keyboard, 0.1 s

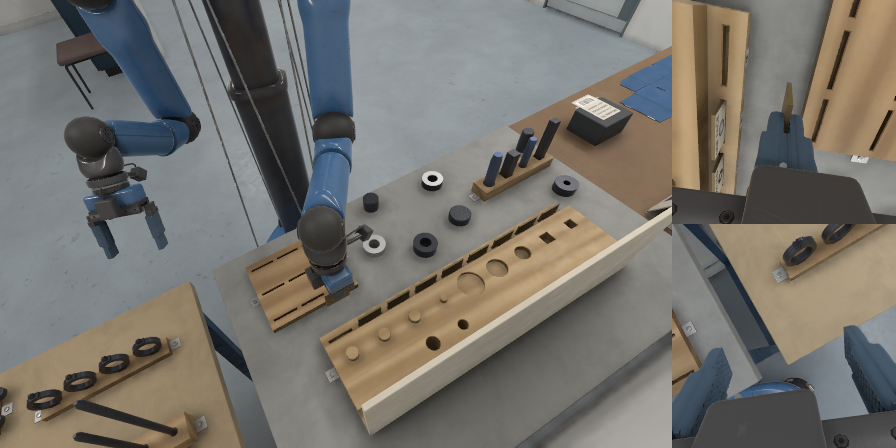R -474 554 405, 7 87 -49, -99 0 -15, 94. L -73 672 340, 0 100 1, -47 -1 88, 3. Base. Camera 760, -9 79 61, 99 11 0

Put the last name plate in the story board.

L> f4 s19 x3
